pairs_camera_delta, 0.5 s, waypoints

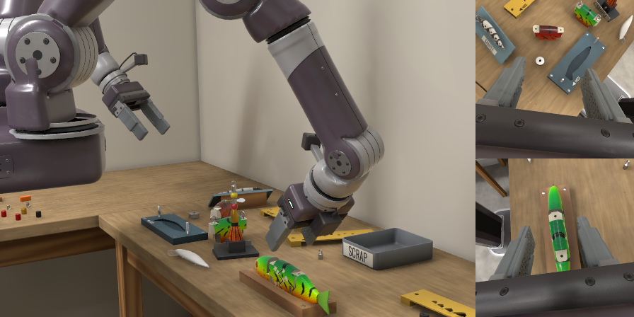R 83 122 1193, -32 59 74, 88 -11 46, 55. L -189 -64 1697, 63 75 -22, -50 18 -84, 71. Base. Camera 446, -3 -98 -18

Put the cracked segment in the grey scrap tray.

R: position x=-2 y=+20 z=+11 rotation rx=-0.1 ry=-0.5 rz=-0.1 grip=-6 | L: position x=+0 y=+0 z=+0 rotation rx=+0.0 ry=+0.0 rz=-0.1 | base forward=+0 left=+0 turn_left=+0.0
